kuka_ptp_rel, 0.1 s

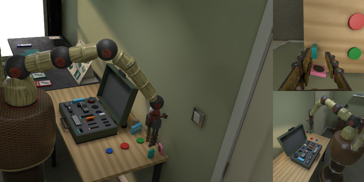R joints 30 72 -8 76 0 40 152, 667 -366 122, 0 0 -100, 4 100 0, 34. Torso joints 438. Base. Camera -273 -1370 1209, 54 69 -48, 82 -57 10

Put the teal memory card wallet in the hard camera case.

PTP_REL {A1 -0.01, A2 1.11, A3 0.09, A4 -1.24, A5 -0.56, A6 0.03, A7 1.23}
